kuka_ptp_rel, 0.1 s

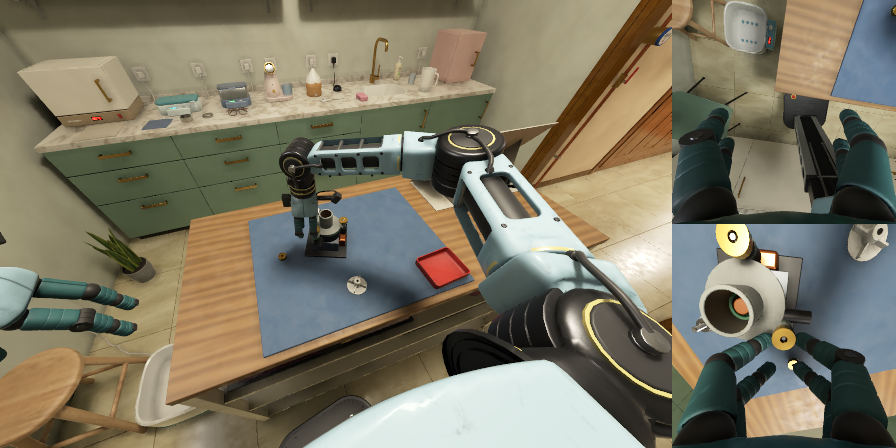R joints 96 36 -104 86 -85 79 74, 532 -169 119, 1 0 -100, -90 43 -1, 21, tips 18 -19 131, 19 18 131, -19 18 131, -19 -17 131. L joints 129 63 -103 126 -63 98 -27, 352 213 296, 0 0 -100, 0 -100 0, 112, tips 19 66 131, 19 -66 131, -19 -66 131, -19 66 131. Torso joints 745. Base. Head -28 47. Camera 124 -38 586, 60 -33 -73, -47 -88 0

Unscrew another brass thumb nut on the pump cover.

R: PTP_REL {A1 -0.04, A2 0.20, A3 0.11, A4 0.23, A5 -0.05, A6 -0.05, A7 -2.34}
R: GRIP(6.2)
R: SET_thumb({thumb_x 0.0, thumb_y 3.3, thumb_z 0.2})
R: SET_index({index_x 0.0, index_y -4.4, index_z 0.2})
R: SET_middle({middle_x 0.0, middle_y 1.3, middle_z 0.0})
R: SET_ring({ring_x 0.0, ring_y -0.8, ring_z -1.0})
